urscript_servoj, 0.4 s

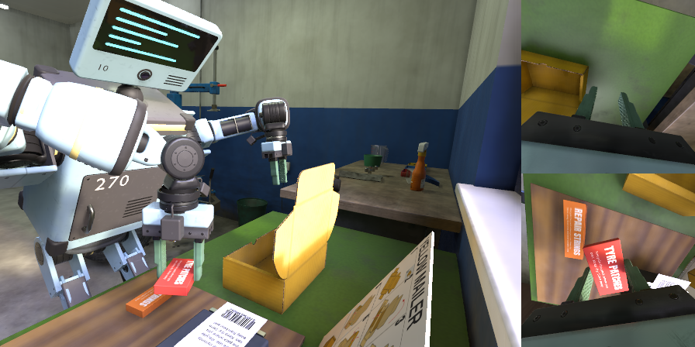R joints 143 31 -120 104 -74 69 -57, 499 -153 108, 0 0 -100, 85 52 0, 54. L joints 150 64 -108 123 -81 86 -123, 449 295 203, 17 0 -99, 0 100 0, 39. Torso joints 380. Base. Camera 863 -469 375, -53 83 -18, 84 54 5
servoj([2.4941, 0.5460, -2.1003, 1.8186, -1.2831, 1.2029, -0.9922]) # right
rq_move(130) # right
servoj([2.6208, 1.1088, -1.8880, 2.1392, -1.4208, 1.4994, -2.1395]) # left
rq_move(164) # left
set_torso([0.380])
set_base([0.000, 0.000, 0.0000])

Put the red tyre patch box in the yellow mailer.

servoj([2.4804, 0.3664, -1.9896, 1.6626, -1.2079, 1.2863, -1.4050]) # right
rq_move(149) # right
servoj([2.6234, 1.1083, -1.8861, 2.1382, -1.4186, 1.5020, -2.1395]) # left
set_torso([0.378])
